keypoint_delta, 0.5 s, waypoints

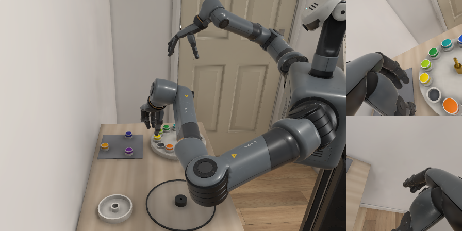R 57 348 1225, 0 100 0, -95 0 30, 96, tips 17 -13 122, 29 106 123, 6 107 125, -18 107 121. L -52 551 940, -1 100 0, 43 0 -90, 36, tips 16 -21 124, 26 -73 125, 6 -73 125, -13 -40 67. Base. Camera 666, 2 47 88, 100 -4 0

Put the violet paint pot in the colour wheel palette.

R500500500 L410544485509501500489500499t500500500i500500500m500501500r500500499 B500500500
